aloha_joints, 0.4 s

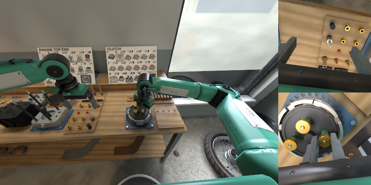R joints 80 27 -79 112 -97 99 126, 498 -55 89, 1 0 -100, -68 -73 0, 24. L joints 113 58 -99 125 105 -92 65, 452 250 201, 1 0 -100, 2 100 0, 110. Torso joints 555. Base. Camera 139 -5 547, 76 -5 -65, -7 -100 0
[1.972, 1.019, -1.723, 2.187, 1.840, -1.600, 1.141, 1.00, 1.391, 0.478, -1.387, 1.952, -1.694, 1.723, 2.198, 0.22, 0.555, 0.000, 0.000, 0.000]

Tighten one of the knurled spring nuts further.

[1.972, 1.019, -1.723, 2.187, 1.840, -1.600, 1.140, 1.00, 1.373, 0.472, -1.368, 1.947, -1.700, 1.745, 2.905, 0.10, 0.555, 0.000, 0.000, 0.000]
